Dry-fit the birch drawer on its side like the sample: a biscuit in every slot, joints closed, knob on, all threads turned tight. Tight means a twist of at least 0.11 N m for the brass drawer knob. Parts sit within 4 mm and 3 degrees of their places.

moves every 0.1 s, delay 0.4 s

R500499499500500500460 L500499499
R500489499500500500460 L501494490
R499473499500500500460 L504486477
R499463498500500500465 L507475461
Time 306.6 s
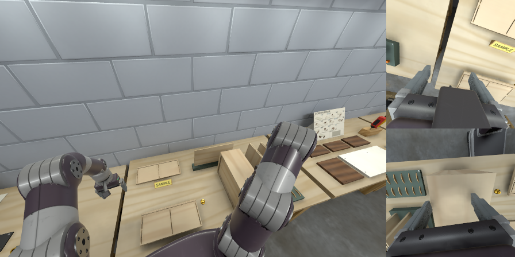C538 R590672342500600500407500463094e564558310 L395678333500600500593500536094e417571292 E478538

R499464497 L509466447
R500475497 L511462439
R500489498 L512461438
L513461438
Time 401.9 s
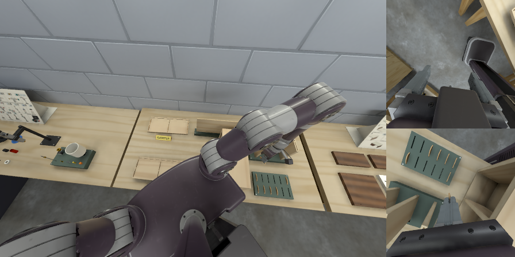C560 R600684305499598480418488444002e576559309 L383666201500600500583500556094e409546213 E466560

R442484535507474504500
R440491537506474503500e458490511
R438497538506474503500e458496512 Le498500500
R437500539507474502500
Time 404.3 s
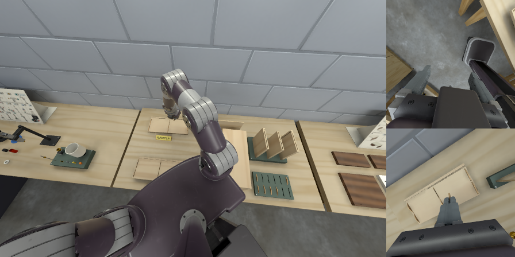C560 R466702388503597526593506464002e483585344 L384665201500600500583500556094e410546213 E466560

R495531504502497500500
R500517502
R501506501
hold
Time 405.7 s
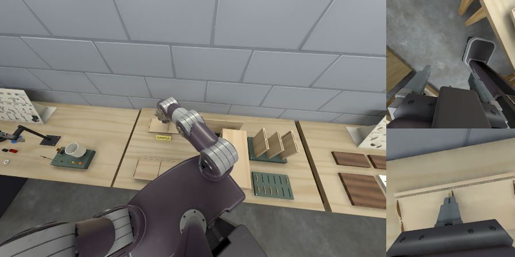C560 R450729399503594534600499493002e475620344 L384666201500600500583500556094e410546213 E466560

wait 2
R503501500500500501500
R505504499
R506506499500501501500
R504506499
R502508500
R501510500
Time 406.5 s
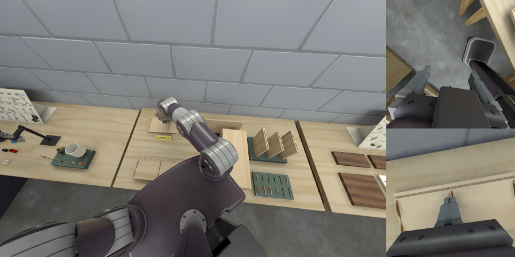C560 R451730399503594534600500493002e475620345 L384666201500600500583500556094e410546213 E466560

R501512500
R500514500
hold
R501509499
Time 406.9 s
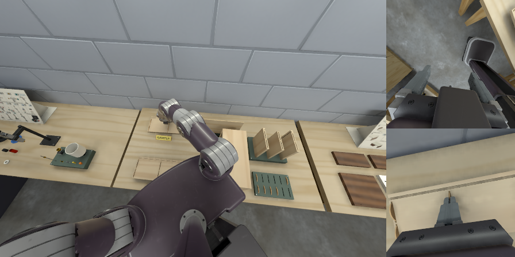C560 R452733399503594533600500492002e476622345 L384666201500600500583500556094e410546213 E466560

hold
R501510499
hold
hold
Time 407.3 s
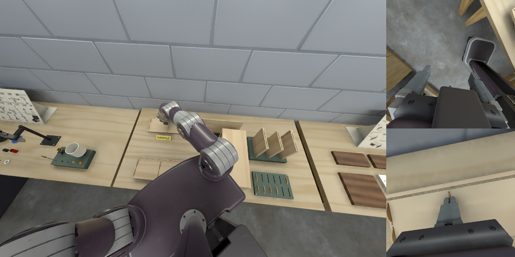C560 R451735400503594534600500492002e475626345 L384666201500600500583500556094e410546214 E466560

hold
hold
R501506499
R501501499499500501516
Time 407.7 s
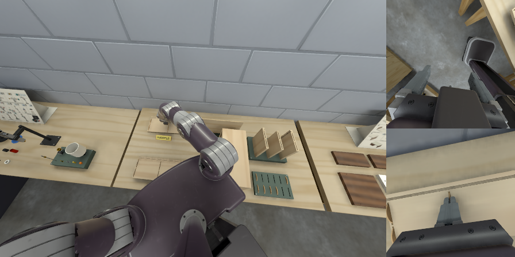C560 R451734400503594534600500492002e475626345 L384666201500600500583500556094e409546214 E466560

R501500499
hold
hold
R502498499
R502487499
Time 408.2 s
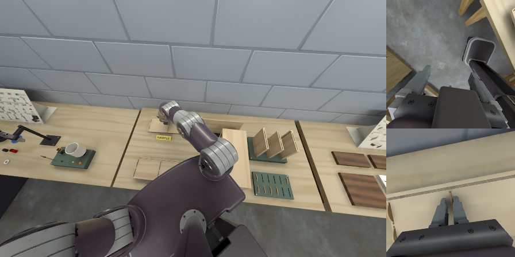C560 R451734399502594534600500492018e476625344 L384666201500600500583500556094e410546213 E466560

R501474500500500500524
R501469499
R501472499
R501482499
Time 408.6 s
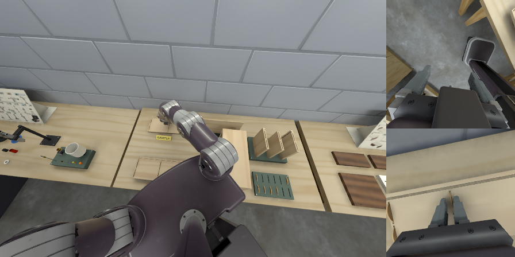C560 R452734398502594533600500492018e476625345 L384665201500600500583500556094e410546213 E466560

hold
hold
hold
hold
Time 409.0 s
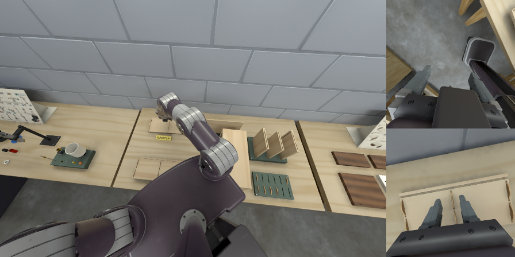C560 R451723399502594534600501492042e476613345 L384666201500600500583500556094e410546213 E466560

hold
B502503505
B510513519
B519526538
B525535550
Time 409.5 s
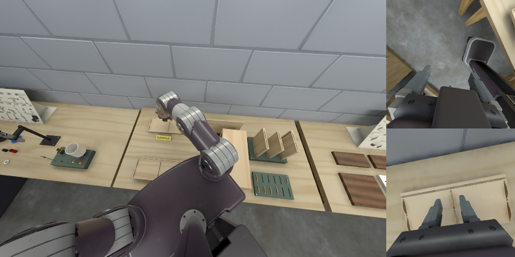C560 R452722398502594533600500492042e475612345 L384665201500600500583500556094e410546213 E466560

B526535551
B521528542
B512516524
hold
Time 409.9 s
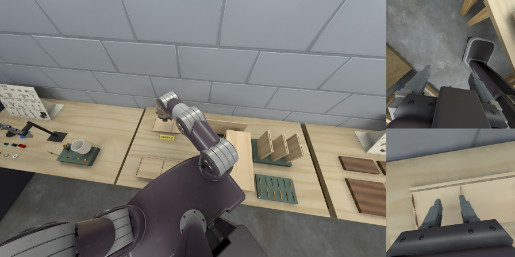C560 R449722399501594533600501492042e472612345 L382664201499600500583501556094e406546213 E466560

hold
hold
hold
hold
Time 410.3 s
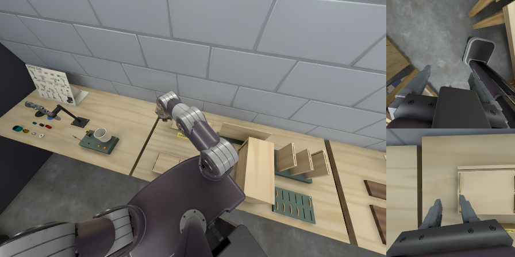C560 R454723398503594533600499492042e480611345 L386667200501600500583499556094e415546212 E466560

hold
hold
hold
hold
